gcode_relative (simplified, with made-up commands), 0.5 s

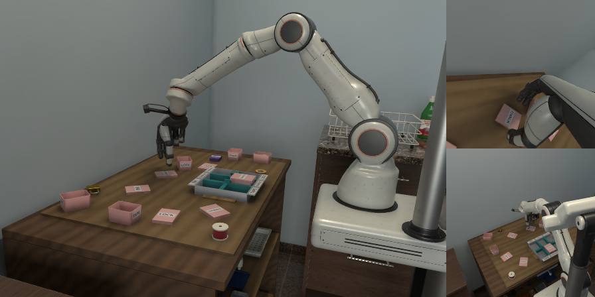R 758 -156 86, 0 0 -100, 63 -78 0, 74, tips 21 18 177, 34 114 178, 9 114 178, -14 57 94, -30 55 85. Base. Camera 153 1012 459, 30 -92 -25, -95 -32 4

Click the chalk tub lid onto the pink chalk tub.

G91 G1 X5.4 Y-5.1 Z-46.3 A0.0 B0.0 C0.0 S74.6
